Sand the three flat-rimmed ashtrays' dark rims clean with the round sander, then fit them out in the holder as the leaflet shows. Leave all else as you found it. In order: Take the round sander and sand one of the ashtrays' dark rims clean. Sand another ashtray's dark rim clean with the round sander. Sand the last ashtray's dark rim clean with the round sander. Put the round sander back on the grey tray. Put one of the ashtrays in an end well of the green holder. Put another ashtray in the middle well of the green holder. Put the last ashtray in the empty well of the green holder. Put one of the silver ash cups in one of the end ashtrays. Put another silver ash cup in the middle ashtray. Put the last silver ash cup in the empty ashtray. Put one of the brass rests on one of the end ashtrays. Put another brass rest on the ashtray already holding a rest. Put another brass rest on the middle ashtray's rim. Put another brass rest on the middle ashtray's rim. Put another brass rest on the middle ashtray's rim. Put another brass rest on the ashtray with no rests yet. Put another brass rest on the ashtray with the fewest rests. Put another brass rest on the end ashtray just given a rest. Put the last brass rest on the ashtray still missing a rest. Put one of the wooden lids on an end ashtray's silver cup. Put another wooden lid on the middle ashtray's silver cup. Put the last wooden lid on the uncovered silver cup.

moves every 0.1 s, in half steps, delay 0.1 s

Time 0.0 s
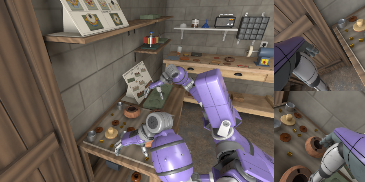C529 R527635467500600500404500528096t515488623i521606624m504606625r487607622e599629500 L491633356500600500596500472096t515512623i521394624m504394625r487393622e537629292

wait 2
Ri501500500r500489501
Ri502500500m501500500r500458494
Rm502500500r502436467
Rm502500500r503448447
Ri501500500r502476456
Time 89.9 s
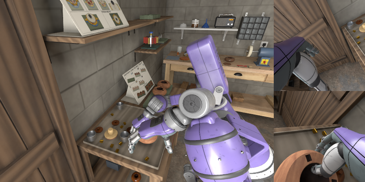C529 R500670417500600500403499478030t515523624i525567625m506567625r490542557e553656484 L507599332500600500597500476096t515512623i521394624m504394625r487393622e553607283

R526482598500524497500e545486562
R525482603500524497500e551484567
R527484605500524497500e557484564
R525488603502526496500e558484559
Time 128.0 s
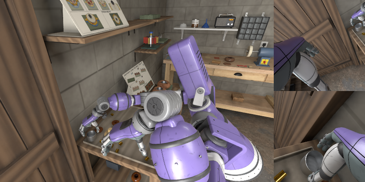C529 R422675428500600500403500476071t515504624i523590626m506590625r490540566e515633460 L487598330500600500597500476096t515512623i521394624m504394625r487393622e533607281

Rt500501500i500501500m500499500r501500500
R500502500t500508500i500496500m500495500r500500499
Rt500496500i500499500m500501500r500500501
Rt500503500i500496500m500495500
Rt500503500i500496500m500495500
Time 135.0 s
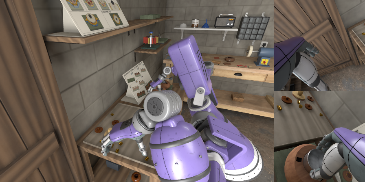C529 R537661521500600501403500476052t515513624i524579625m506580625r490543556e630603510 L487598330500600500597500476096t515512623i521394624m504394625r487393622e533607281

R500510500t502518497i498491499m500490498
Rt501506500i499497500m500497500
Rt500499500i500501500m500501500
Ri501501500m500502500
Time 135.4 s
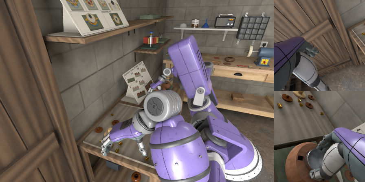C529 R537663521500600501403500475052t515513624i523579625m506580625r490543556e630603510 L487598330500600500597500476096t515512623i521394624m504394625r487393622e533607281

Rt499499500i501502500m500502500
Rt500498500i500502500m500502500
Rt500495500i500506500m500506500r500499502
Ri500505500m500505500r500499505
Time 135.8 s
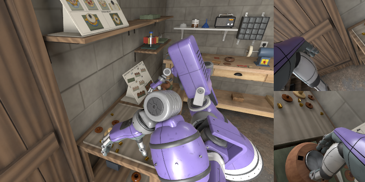C529 R537663521500600501403500475057t515510625i524582625m506582625r490543556e630603510 L487598330500600500597500476096t515512623i521394624m504394625r487393622e533607281

Rt500497500r500499505
Rr500499505
R500498500r500499505
R500488500t500501500r500499505
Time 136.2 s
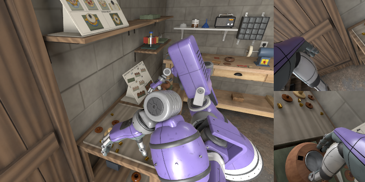C529 R537663521500600501403500475066t515506625i524587625m506587625r490542561e630603510 L487598330500600500597500476096t515512623i521394624m504394625r487393622e533607281

R500476500
R500464500
R500458500
R500464500
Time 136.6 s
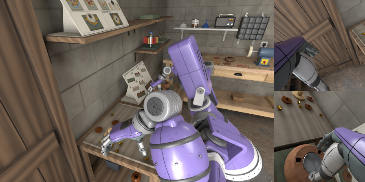C529 R537659521500600501403500475065t515507625i524587625m506587625r490541566e630602510 L487598330500600500597500476096t515512623i521394624m504394625r487393622e533607281

R500476500
R500488500
hold
hold
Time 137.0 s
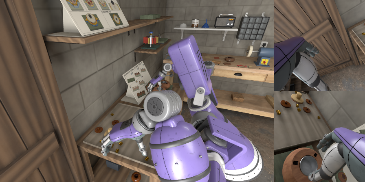C529 R537654521500600501403500476065t515507625i524587625m506587625r490541566e631602509 L487598330500600500597500476096t515512623i521394624m504394625r487393622e533607281

hold
Rt500499500i499501500m500499500
Rt500495501i497506501m499487496
Rt501489500i495513500m499466479
Rt501484499i494514499m499461461
Rt500486498i494512498m500472459
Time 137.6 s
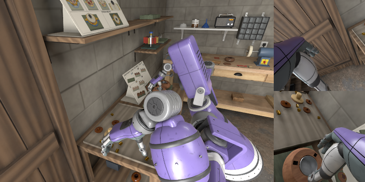C529 R537653521500600501403500476066t515502625i521593626m506571620r490541566e631602509 L487598330500600500597500476096t515512623i521394624m504394625r487393622e533607281

Ri498507498m500491472
Ri498503499m501497489
Rm501499494
hold
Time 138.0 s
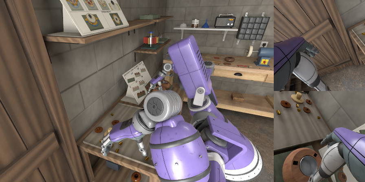C529 R537653521500600501403500475072t515488623i517605624m505545578r490541566e631602509 L487598330500600500597500476096t515512623i521394624m504394625r487393622e533607281

hold
R499490499m500500499
R499482499
R499484496500498500500
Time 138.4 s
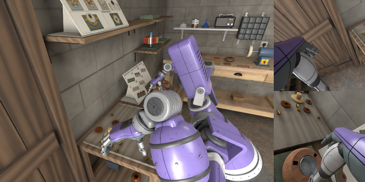C529 R537653521500600501403500475072t515488623i516606624m506544575r490541566e630602509 L487598330500600500597500476096t515512623i521394624m504394625r487393622e533607281

R495490488500494500500t500503501i499492502
R485498465500486500500t500508502i499487502
R474504443500476500500t500511501i500484501
R466510426500468500500t500512501i500488500
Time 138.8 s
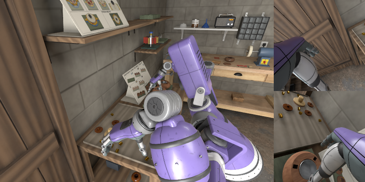C529 R536650519500600502404500473069t515489623i515601625m506544575r490541566e629602510 L487598330500600500597500476096t515512623i521394624m504394625r487393622e533607281

R462514416497464500500t500510500i500490500
R462518416497464500500t500510500i500489500
R461522414500464500500t500510500i500489500
R460524413500464500500t500510500i500489500
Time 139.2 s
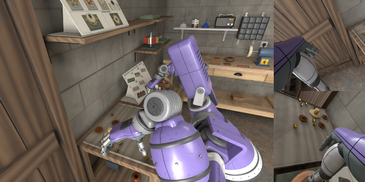C529 R529652503500600501413500451047t515503625i515585626m506544575r490541566e621606515 L487598330500600500597500476096t515512623i521394624m504394625r487393622e533607281

R461528414500464500500t500509500i500495500
R462530416499464501500t500509500i500494500
R462534413497462500500t500509500
R461538411499462499500t500501499i500495499
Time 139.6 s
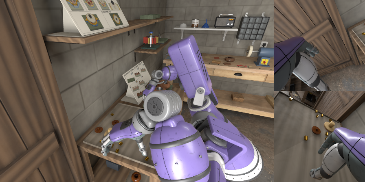C529 R520659483500600501431500428028t515516625i515573626m506544575r490541566e605615521 L487598330500600500597500476096t515512623i521394624m504394625r487393622e533607281

R461540414500464500500t501508498i501489497m500500498r500500498
R462540419500466500500t500503500i500500499m500500499r500499500e404550494
R466540423500468500500t501508499i501495499r500500499e411546488
R471534437500474500500t500513498i501491498m500500497r500500497e429538486
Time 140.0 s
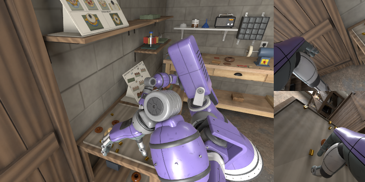C529 R512667465500600500453500412016t515523624i516565624m506543573r490540565e585628522 L487599330500600500597500476096t515512623i521394624m504394625r487393622e533607281

R480526456499482501500t500501500i500502501m500500501r500500501
R490514477499490501500t499495501i499507502
R498504491
hold
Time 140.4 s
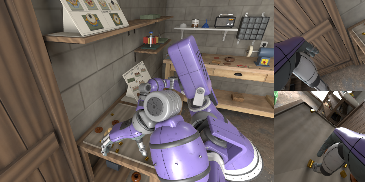C529 R507673455500600500466500406012t515528624i516566625m506543573r490540565e573634519 L487599330500600500597500476096t515512623i521394624m504394625r487393622e533607281

hold
R500522500
R500544500
R500548500
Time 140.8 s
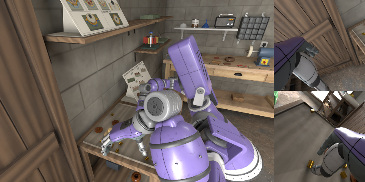C529 R507674455500600500466500406019t515523624i515570626m506544574r490540566e573635519 L487598330500600500597500476096t515512623i521394624m504394625r487393622e533607281

R500536500t501503500i500497500
R500524500t501504499i500495499r500500499
R500514500t500502500i499498500r500500499
R500508500t500503499i500497499
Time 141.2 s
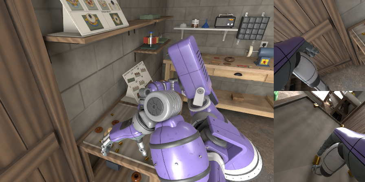C529 R507682455500600500466500406016t515525624i515568625m506544574r490540566e574638519 L487598330500600500597500476096t515512623i521394624m504394625r487393622e533607281

Rt500506499i501494499m500500498r500500498
Rt500499500i500499500m499500500r500500501
Rt500502500i500497499m500500499r500501500
Rt501506499i501493498m500500497r500501498
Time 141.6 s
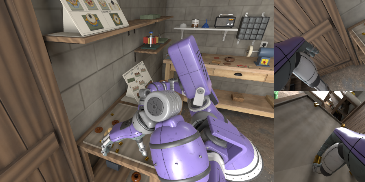C529 R507683455500600500466500406010t515529623i516564625m506543573r490540565e574638518 L487598330500600500597500476096t515512623i521394624m504394625r487393622e533607281

Rt501510498i501490497r500500497
Ri501492498m500500497r500500497
Ri501492498m500500497r500500497
Rm500500497
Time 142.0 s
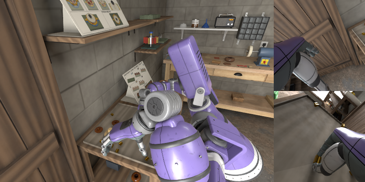C529 R507683455500600500466500406008t515530624i516561624m506544570r490540563e574638518 L487598330500600500597500476096t515512623i521394624m504394625r487393622e533607281

Rt500509498m500500497r500500497
R500496500i501492498m500500497r500501497
R501482501
R500468503t501509498i501491498m500500497r500501497
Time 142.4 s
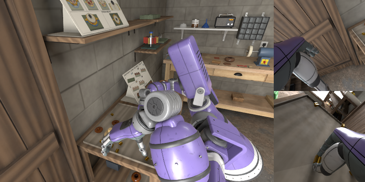C529 R507683455500600500466500406008t515530624i516561624m506544567r490541559e574638518 L487598330500600500597500476096t515512623i521394624m504394625r487393622e533607281

R504466510500504500500
R507470520500510500500
R512468543500522500500t501510498i501490497m500501499r500501499
R518468562500530500500
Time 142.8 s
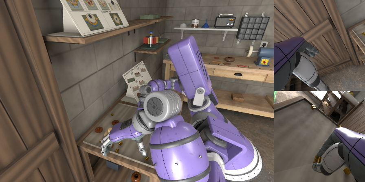C529 R508677456500600500464500407008t515530624i516561625m507544564r490542556e576635520 L487599330500600500597500476096t515512623i521394624m504394625r487393622e533607281

R523466571500536500500
R521468572500536500500
R521470572500536497500
R521472572500536497500
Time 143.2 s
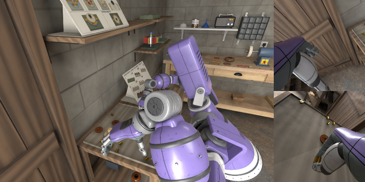C529 R512670471499600500442500419008t515530624i515561625m507545563r490543556e591626522 L487598330500600500597500476096t515512623i521394624m504394625r487393622e533607281

R521474572500536500500
R520476571501534501500
R520478571500534500500
R520480571500536500500
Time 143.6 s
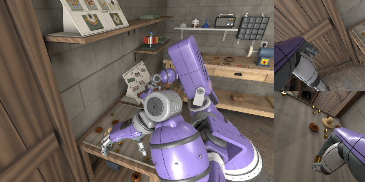C529 R516665484500600500424500434008t515530624i515561625m507545563r490543556e605616521 L487598330500600500597500476096t515512623i521394624m504394625r487393622e533607281

R521482572500536500500e552468483
R521484572501536499500e545476484
R521486572501536499500e539478484
R520488571500536500500
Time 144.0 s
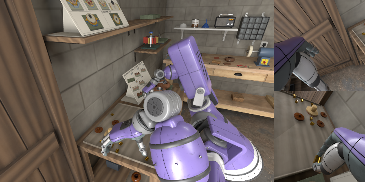C529 R521660501500600500409500459008t515530624i515561625m507545563r490543556e615609518 L487598330500600500597500476096t515512623i521394624m504394625r487393622e533607281

R523494574500536500500
R520496568500534500500
R516500550501526499500
R508504530503514500500
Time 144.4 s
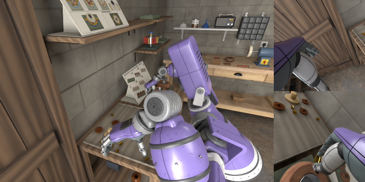C529 R525658516500600500401500484008t515530624i515561625m507545563r490543556e622605514 L487598330500600500597500476096t515512623i521394624m504394625r487393622e533607281

R503506516501508501500
R503508506
R501506501
hold
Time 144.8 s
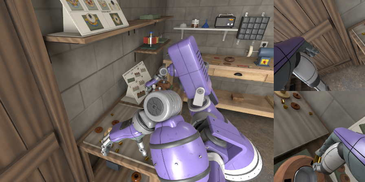C529 R526659520500600500400500492008t515530624i515561625m507545563r490543556e623603514 L487598330500600500597500476096t515512623i521394624m504394625r487393622e533607281

hold
R499508501497502500500
R499516501497504500500
R499518501497504500500
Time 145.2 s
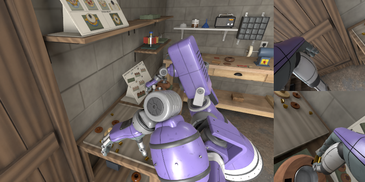C529 R526661521500600499400500493008t515530624i515561625m507545563r490543556e623604514 L487598330500600500597500476096t515512623i521394624m504394625r487393622e533607281

R500514500
R500508500
R500506500
hold
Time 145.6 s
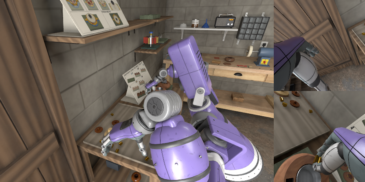C529 R526663521500600498400500494008t515530624i515561625m507545563r490543556e623604514 L487598330500600500597500476096t515512623i521394624m504394625r487393622e533607281

hold
hold
R500502500
R500504500t501507498i501492498
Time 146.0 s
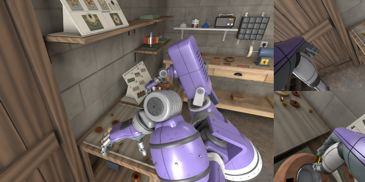C529 R526664521500600498400500494008t515530624i515561625m507545563r490543556e623604514 L487598330500600500597500476096t515512623i521394624m504394625r487393622e533607281

Rt500502499i500497499
Rt500499500i500501500
Rt500499500i500501500
Rt500498500i500502500
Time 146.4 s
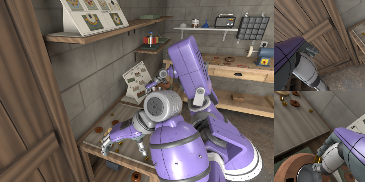C529 R526664521500600498400500494010t515529624i515563625m507545563r490543556e623604514 L487598330500600500597500476096t515512623i521394624m504394625r487393622e533607281

Rt500498500i500502500
Rt500495500i500505500m500500502r500499502
Rt500495500i500505500m500499505r500499505
Rt500497500m500499504r500497506
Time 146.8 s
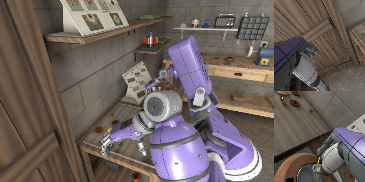C529 R526664521500600498400500494015t515526624i515566625m507545564r490542557e623604514 L487598330500600500597500476096t515512623i521394624m504394625r487393622e533607281

Ri500502500m500500506r500498506
Rm500500506r500499505
Rm500500502r500500504
Rm500500502
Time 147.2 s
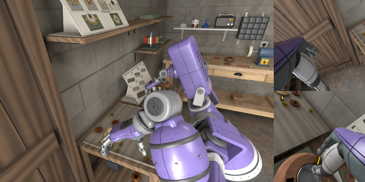C529 R526664521500600498400500494018t515523624i515569625m507544572r490540564e623604514 L487598330500600500597500476096t515512623i521394624m504394625r487393622e533607281

Rm500500502
hold
R500498500
R499482499
R499464499t500502500i499498500
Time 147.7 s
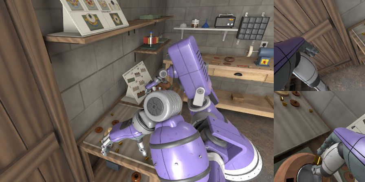C529 R526664521500600498400500494018t515524624i515569625m507544573r490540566e623604514 L487598330500600500597500476096t515512623i521394624m504394625r487393622e533607281

R495466497t500503500i500497500
R485478495500496500500t501507499i501493499m500500498r500500498
R454488482500488500500t500501500i500499500m499500501r500500501
R425494467500480500500t500504499i500496499m499500500r500500499
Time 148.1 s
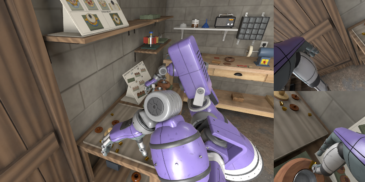C529 R524658520500600499400499492012t515528624i516565625m507544573r490540565e622604514 L487598330500600500597500476096t515512623i521394624m504394625r487393622e533607281

R407502459500476500500t500498501i499503501m500500502r500500501
R399508456500474500500m500500501
R398512454501472501500r500500501
R396514453501472501500t500499500e375570507
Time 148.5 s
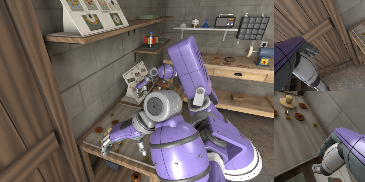C529 R504658511500600498403500474014t515527624i515567626m506543574r490540566e604617521 L487598330500600500597500476096t515512623i521394624m504394625r487393622e533607281

R398514454503474500500
R398516454503474500500
R399522456501474501500
R399524456501472501500
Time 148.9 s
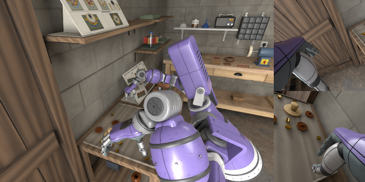C529 R483662501501600499411500455015t515526624i515568626m506543574r490540566e577630521 L487598330500600500597500476096t515512623i521394624m504394625r487393622e533607281

R402526456501474501500
R402528456501474501500
R403530458501474501500
R412530461501476501500
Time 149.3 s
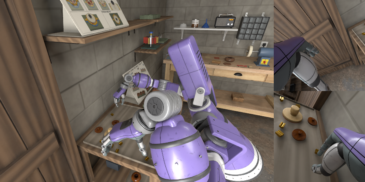C529 R462667492501600499421500438015t515526624i515568626m506543574r490540566e553636511 L487598330500600500597500476096t515512623i521394624m504394625r487393622e533607281

R431526471501482501500
R450520480501488501500
R474510491
R490504498
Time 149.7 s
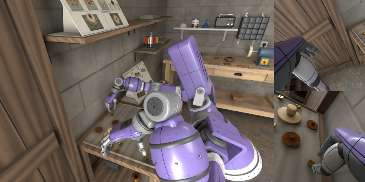C529 R448672486501600499429500429015t515526624i515568626m506543574r490540566e535635498 L487598330500600500597500476096t515512623i521394624m504394625r487393622e533607281

R499502501501500501500
hold
R500500500
R500502500
R503522500
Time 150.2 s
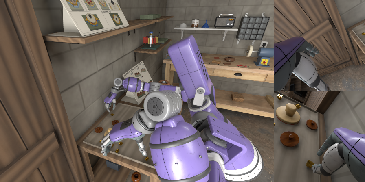C529 R448673486500600500430500429015t515526624i515568626m506543574r490540566e534634497 L487598330500600500597500476096t515512623i521394624m504394625r487393622e533607281

R503542500
R500544500
R500534500t500503500i500497500e503510500
R500524500i500495499e504504502
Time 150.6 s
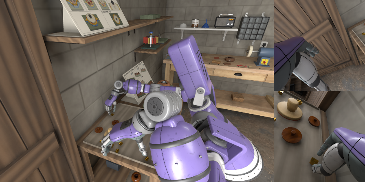C529 R448679486500600500429500429015t515526624i515568626m506543574r490540566e535638496 L487598330500600500597500476096t515512623i521394624m504394625r487393622e533607281

R500516500t500508499i501490498m500500497r500500498
R500508500t500501500i500498500m500501500r499500500
Ri500502500m500500501r500500501
Rm500500502r500500501
